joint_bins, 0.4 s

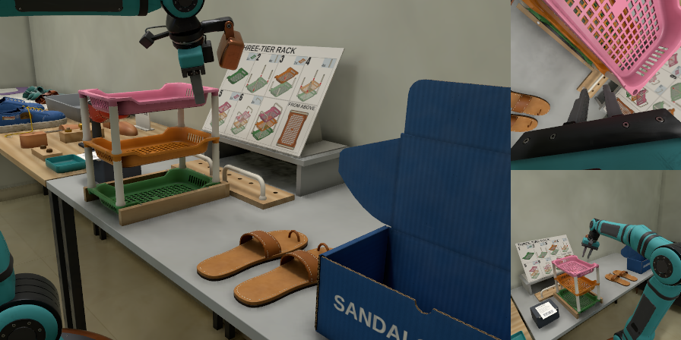R joints 2 -25 113 19 76 15, 463 54 1052, 28 30 -91, 28 88 38, 27. Base. Camera 91 -925 1195, 44 85 -29, 89 -46 1

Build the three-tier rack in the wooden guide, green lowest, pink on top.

118 148 123 114 128 192 68 128 128 128
